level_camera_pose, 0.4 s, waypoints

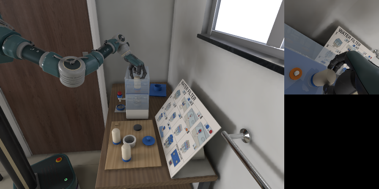R -28 361 850, -2 99 -10, 98 0 -22, 36, tips 14 21 124, 24 73 125, 6 72 125, -10 40 60, -22 40 54. Base. Camera 628, 0 49 87, 100 0 0
R493590462498599490598500478036t500500500i500500500m500500500r500500500l500500500 B500500500

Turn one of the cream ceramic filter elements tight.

R493590462506599492580500560035t501500500i500497500m501497500r500500506l501499505
